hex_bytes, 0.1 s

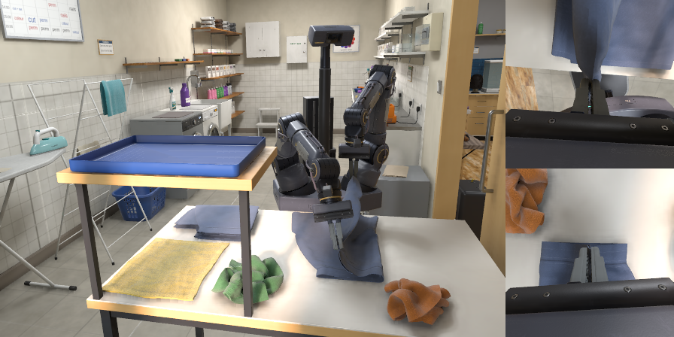R 225 521 1046, 9 86 -50, -98 15 9, 4. L 364 441 1457, 0 100 0, -98 0 22, 3. Base. Camera 1415, -1 27 96, 100 3 0

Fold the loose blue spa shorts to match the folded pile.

7FD80480580D806807FD47FD81880B800800800FFF800800800
